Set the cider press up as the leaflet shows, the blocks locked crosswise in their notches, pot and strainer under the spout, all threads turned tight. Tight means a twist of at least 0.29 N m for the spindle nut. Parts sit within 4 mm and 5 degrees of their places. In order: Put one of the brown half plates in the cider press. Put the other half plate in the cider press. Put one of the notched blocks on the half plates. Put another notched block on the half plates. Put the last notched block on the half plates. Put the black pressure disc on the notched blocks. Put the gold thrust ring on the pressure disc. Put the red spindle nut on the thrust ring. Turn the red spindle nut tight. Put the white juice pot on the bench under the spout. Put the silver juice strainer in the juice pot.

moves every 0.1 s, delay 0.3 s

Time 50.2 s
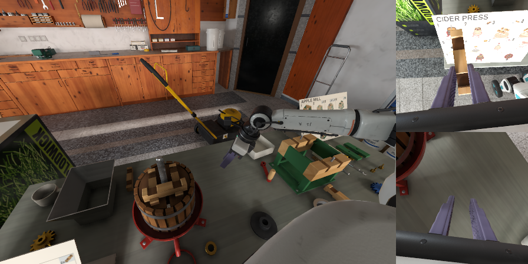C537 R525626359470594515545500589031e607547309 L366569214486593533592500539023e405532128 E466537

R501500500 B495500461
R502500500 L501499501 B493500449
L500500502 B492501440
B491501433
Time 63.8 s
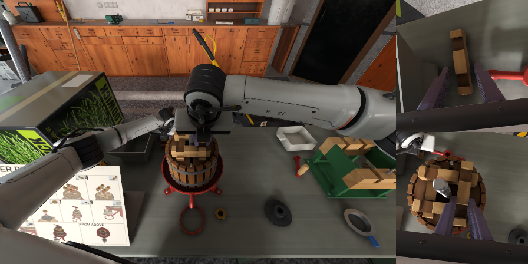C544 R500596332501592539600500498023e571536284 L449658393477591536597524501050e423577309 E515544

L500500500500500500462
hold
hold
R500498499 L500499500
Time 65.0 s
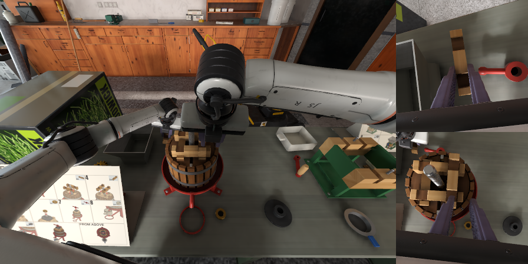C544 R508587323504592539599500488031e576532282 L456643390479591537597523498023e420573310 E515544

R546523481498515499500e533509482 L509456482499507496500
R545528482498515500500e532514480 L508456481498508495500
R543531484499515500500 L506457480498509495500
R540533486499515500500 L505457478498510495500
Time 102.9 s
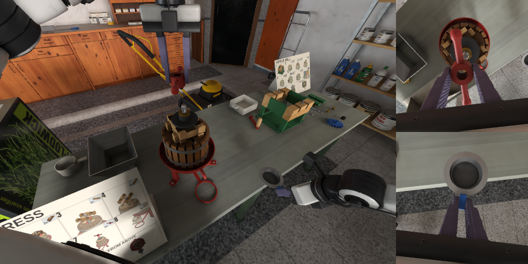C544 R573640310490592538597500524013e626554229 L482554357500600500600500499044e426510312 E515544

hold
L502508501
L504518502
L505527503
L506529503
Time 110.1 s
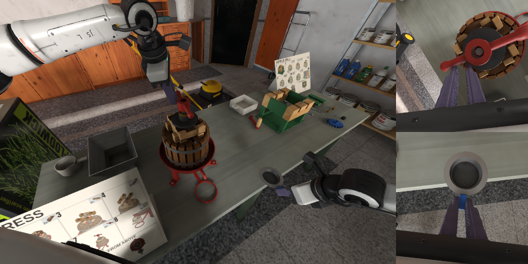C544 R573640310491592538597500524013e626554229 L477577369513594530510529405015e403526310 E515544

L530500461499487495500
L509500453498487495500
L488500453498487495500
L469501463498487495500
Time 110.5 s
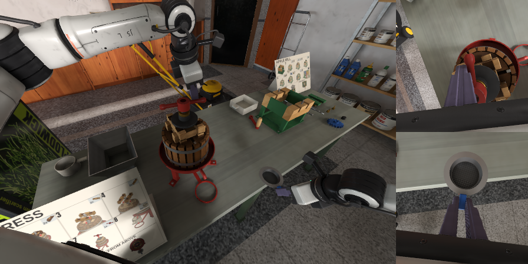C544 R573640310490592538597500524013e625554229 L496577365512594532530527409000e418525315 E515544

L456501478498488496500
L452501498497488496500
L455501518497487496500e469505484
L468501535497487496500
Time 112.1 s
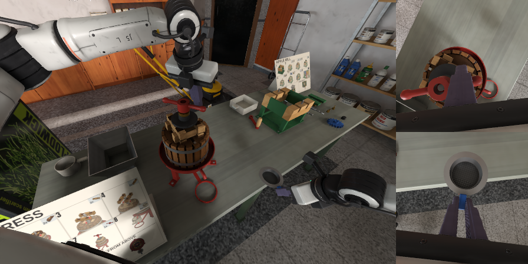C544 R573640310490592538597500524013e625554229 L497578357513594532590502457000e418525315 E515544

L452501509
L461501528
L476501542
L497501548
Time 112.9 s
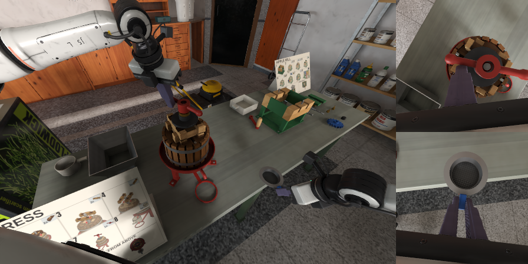C544 R573639310491592538597500524013e626554229 L474579366513594531592500461000e399529308 E515544

L543500476
L528500461
L509500453
L486501454
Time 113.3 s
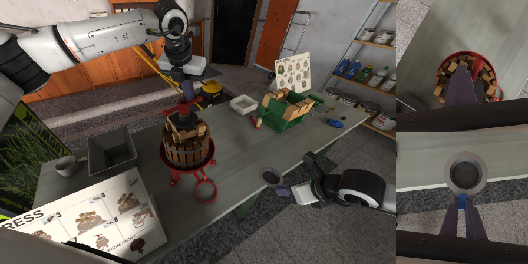C544 R573640310490592538597500524013e626554229 L493579369513594531592500462000e416527315 E515544

L469501462
L457501480e458501483
L452501499
L456501519
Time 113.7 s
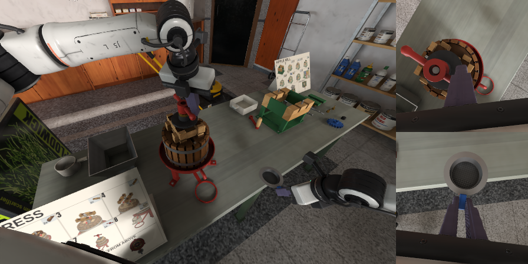C544 R573640310490592538597500524013e626554229 L493580350513594533592501461000e413526314 E515544

L467501536
L487501546
L507500548
L526500540
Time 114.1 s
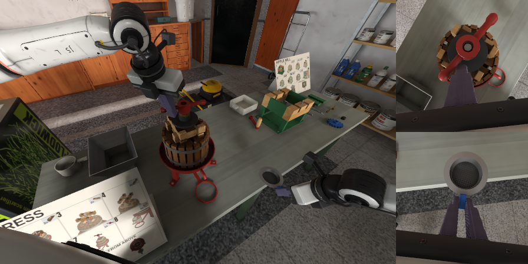C544 R573640310490592538597500524013e626554229 L475580353514594532592500461000e396528307 E515544

L541500526
L548500505
L547500485e531492508
L536500467
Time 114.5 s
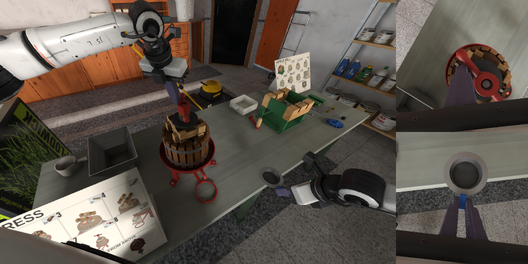C544 R573640310491592538597500524013e626554229 L480580371513594531592500461000e405529311 E515544

L519500456
L501501456
L487501463
L480501473
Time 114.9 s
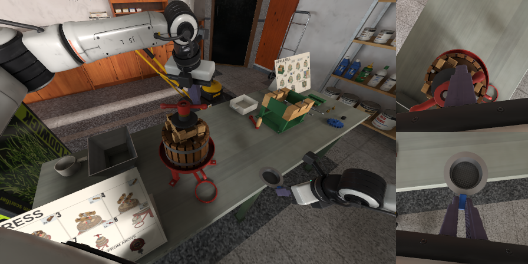C544 R573640310490592538597500524013e625554229 L497580362513594532592501462000e418526315 E515544

L478500482
L480500490
L483501495
L486501498
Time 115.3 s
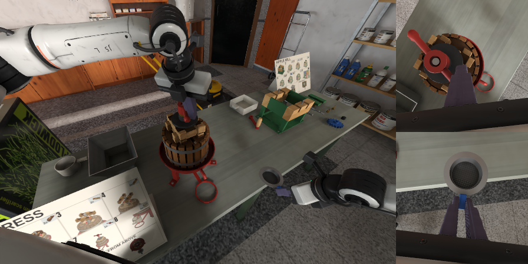C544 R573640310490592538597500524013e626554229 L492580348513594533592500462000e410525313 E515544

L488501498
L490501498
L491501498
hold
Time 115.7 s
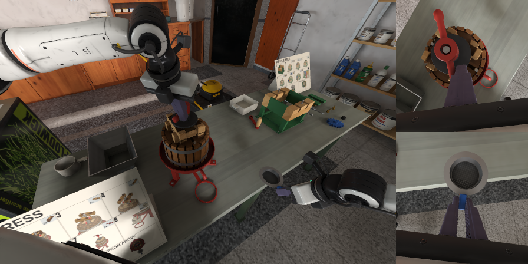C544 R573640310490592538597500524013e625554229 L485580346514594533592500461000e403526310 E515544

hold
hold
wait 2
L513488496499498501540
L530475494500496500540
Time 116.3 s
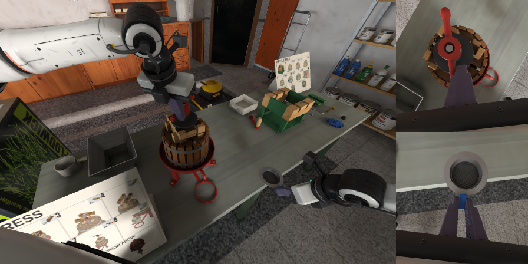C544 R573640310490592538597500524013e625554229 L484580346514593533592500461000e400527309 E515544

L534466491500492500540e538475509
L524467489499487501538e533473504
L505469486499486501500
L486472484500486500500
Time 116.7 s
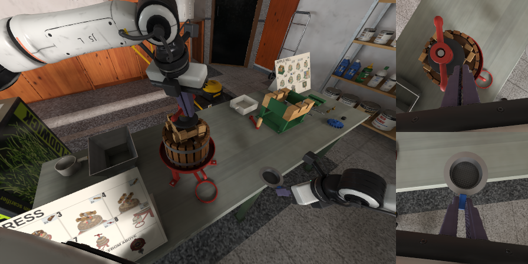C544 R573640310491592538597500524013e626554229 L492573344513594533594499465015e408524312 E515544

L468478485499485500500
L456485487498483500500
L452493491499483500500
L450499494499482500500e466498482
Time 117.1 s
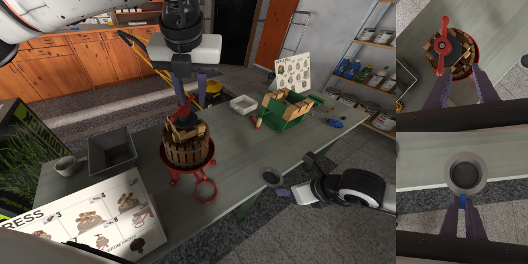C544 R573640310490592538597500524013e626554229 L491560338505594534599500486042e416514311 E515544

L450504496498482500500e466497479
L451507498498482501500e469503482
L452510500498482501500
L454512502498482500500
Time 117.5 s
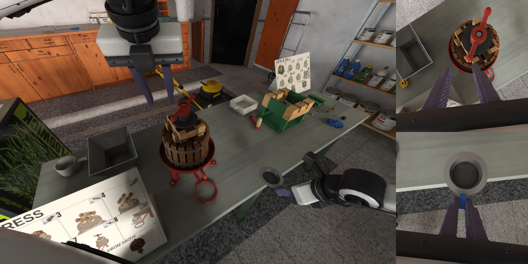C544 R573640310490592538597500524013e626554229 L470557335497594533599499513042e402512305 E515544

L455514503499482500500
L456515504499483500500
L457516504499483500500
L458517505499482500500
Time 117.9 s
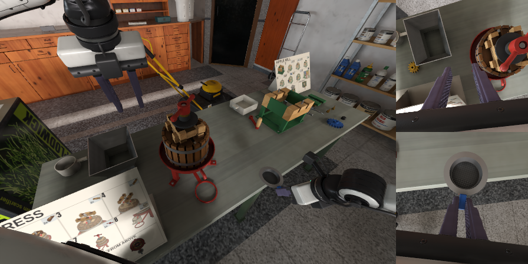C544 R573640310490592538597500524013e626554229 L449562335489595528592499540042e388516297 E515544

L459518506499482500500
L460519507499482500500
L461520508499482500500
L461521508499482500500
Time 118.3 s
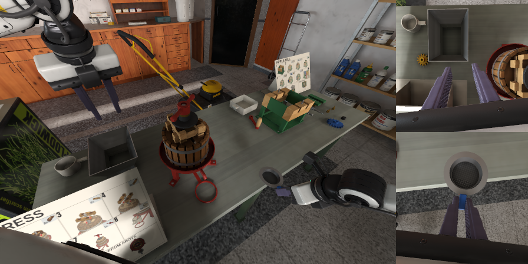C544 R573640310490592538597500524013e626554229 L430570337483596523578499563042e378524290 E515544

L462522508500483499500
L463523508500483499500
L463523509500482500500
L464524510500482500500e496504493
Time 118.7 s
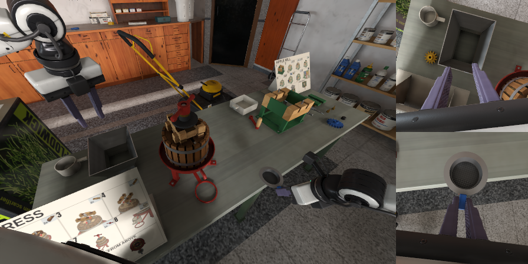C544 R573640310490592538597500524013e626554229 L412579341478596515557500582042e372531284 E515544

L465525511500482499500
L465525510500482499500
L465527510500483499500
L466529511500483499500
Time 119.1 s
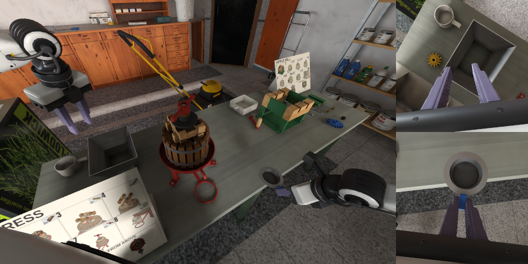C544 R573640310490592538597500524013e626554229 L396590345476597508533500595042e369535280 E515544

L467530511501483499500
L468530511501483499500
L468532512501482499500
L469534512501482499500
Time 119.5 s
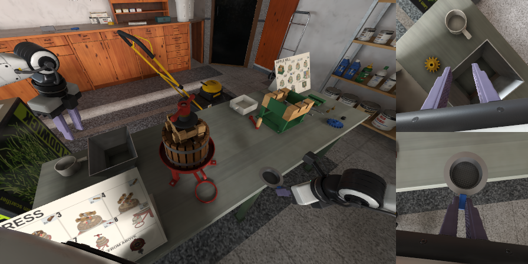C544 R573640310490592538597500524013e626554229 L380602350477597501506501600042e368537279 E515544

L470536511501483500500
L472539510501483500500
L477542509501483499500
L482543507501484499500
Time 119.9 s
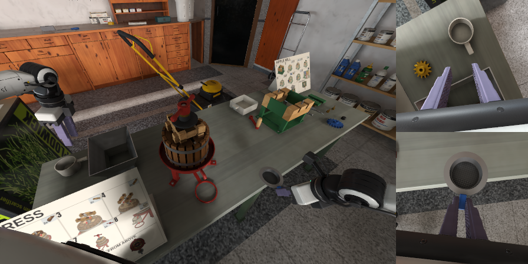C544 R573640310490592538597500524013e626554229 L366617355480598495478501598042e371539284 E515544

L489536504501489500500
L496526501501494500500
L500514500
L500504501501499500500
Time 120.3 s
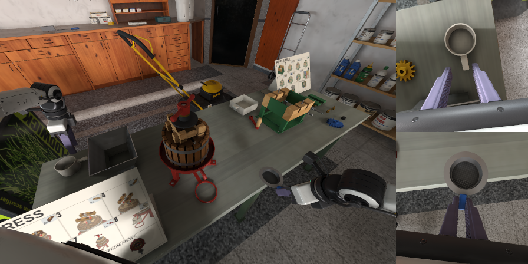C544 R573640310490592538597500524013e626554229 L356635358483598490455501589042e378545293 E515544

hold
hold
L501500500
hold
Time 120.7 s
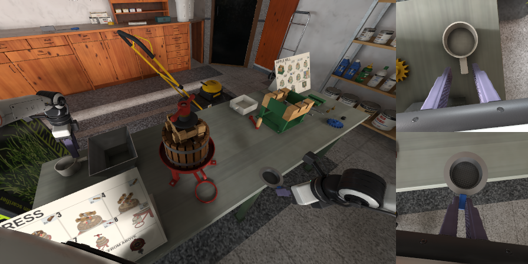C544 R573640310490592538597500524013e626554229 L355640358483598490451500587042e380549295 E515544

L499506500
L498517501
L498525502
L498528501
L498527500
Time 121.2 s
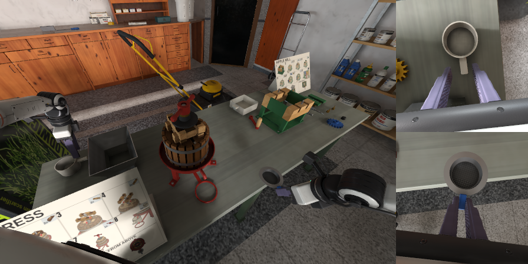C544 R573640310490592538597500524013e626554229 L355642359483598491451500587042e381549296 E515544

L498523500
L499516500
L499507500
hold
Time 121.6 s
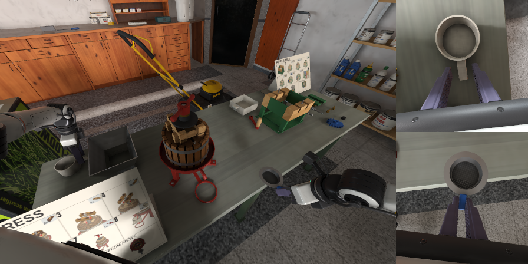C544 R573640310490592538597500524013e626554229 L355654359483598490451500587042e386557299 E515544

hold
hold
L500500500500500500460
L500500500500500500460
L500500500500500500460
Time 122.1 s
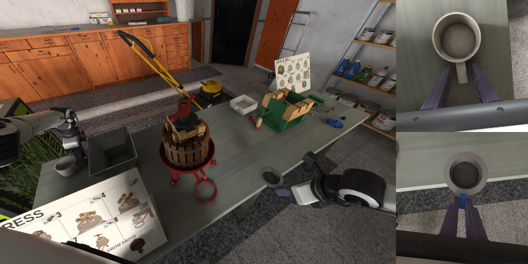C544 R573640310490592538597500524013e626554229 L354657359483598490451500587042e389560301 E515544

L500500500500500500468
hold
hold
L500492500500501500500
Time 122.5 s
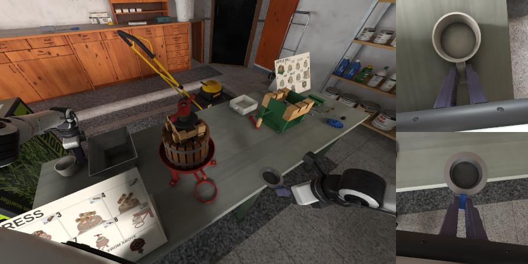C544 R573640310490592538597500524013e626554229 L354657359483598490451500587017e389560301 E515544

L501478500500503500500
L501464500500506500500
L503453501500508500500
L506448503500510500500
L509448504499511499500e488474489
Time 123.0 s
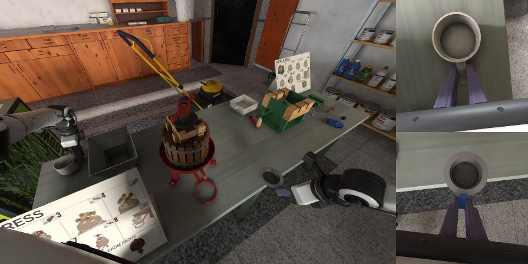C544 R573640310490592538597500524013e626554229 L355653359483598491453500588017e386556299 E515544

L512449505499511500500
L516450506499511500500
L520452507499511500500
L523454507500511500500
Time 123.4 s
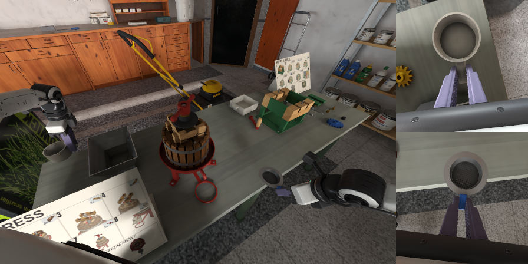C544 R573640310490592538597500524013e626554229 L357631360482598494467499594017e377544292 E515544

L527455507500511500500
L530457507500511500500
L534460506499511500500
L537463505499511500500
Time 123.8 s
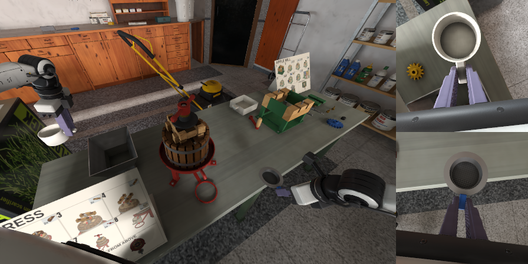C544 R573640310490592538597500524013e626555229 L366610363481598497483500599017e375538290 E515544

L540467503500511500500
L543470501500511500500e509486507
L546474499500511500500e511485509
L548478495499511500500
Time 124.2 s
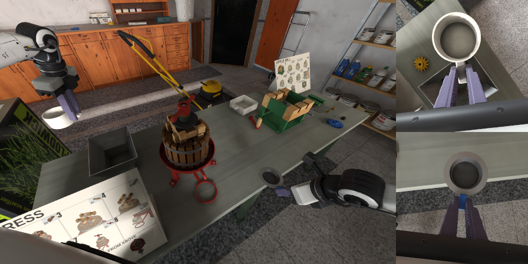C544 R573640310490592538597500524013e626555229 L380592365481598500501500600017e378532292 E515544

L549483491499510500500
L549488488500510500500
L549493485500511499500
L549498481500511499500
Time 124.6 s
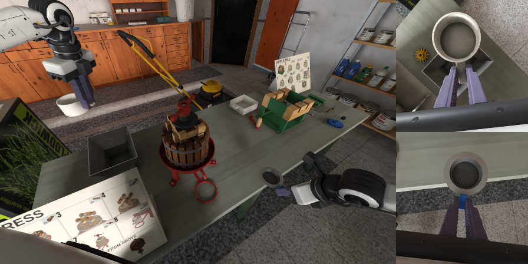C544 R573640310490592538597500524013e626554229 L400580364481598504518500598017e382527295 E515544

L547504477499510500500
L546508475499510500500e508496506
L544511473500510499500e509495506
L541514472500510499500
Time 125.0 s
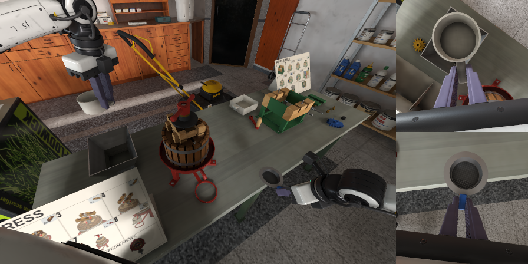C544 R573640310490592538597500524013e626554229 L422576357482598507533499594017e385525298 E515544

L538518470499509500500
L537521469499509500500
L535523468500509499500
L533525467500509499500
